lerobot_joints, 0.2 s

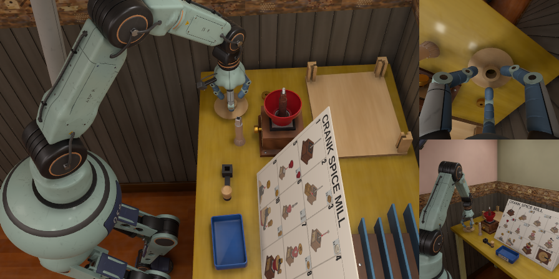R joints -42 25 104 -10 44 -48, 342 325 843, 0 0 -100, -12 99 0, 47, tips 0 -32 146, 28 16 147, -27 16 146. Torso joints 184. Base. Camera 484 -588 1925, -14 57 -81, 99 12 -8
{"j1.pos": -41.9, "j2.pos": 25.2, "j3.pos": 103.7, "j4.pos": -10.0, "j5.pos": 43.7, "j6.pos": -48.2, "grip.pos": 33, "thumb_x.pos": 0.0, "thumb_y.pos": -31.5, "thumb_z.pos": 146.3, "index_x.pos": 27.7, "index_y.pos": 15.7, "index_z.pos": 146.7, "middle_x.pos": -27.3, "middle_y.pos": 15.8, "middle_z.pos": 146.2, "t1.pos": 184.0, "forward.pos": 0.0, "left.pos": 0.0, "turn_left.pos": 0.0}

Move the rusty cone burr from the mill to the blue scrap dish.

{"j1.pos": -40.9, "j2.pos": 22.3, "j3.pos": 100.9, "j4.pos": -9.1, "j5.pos": 49.4, "j6.pos": -50.3, "grip.pos": 33, "thumb_x.pos": 0.0, "thumb_y.pos": -31.6, "thumb_z.pos": 146.3, "index_x.pos": 28.6, "index_y.pos": 16.0, "index_z.pos": 146.7, "middle_x.pos": -27.5, "middle_y.pos": 16.4, "middle_z.pos": 146.2, "t1.pos": 184.1, "forward.pos": 0.0, "left.pos": 0.0, "turn_left.pos": 0.0}
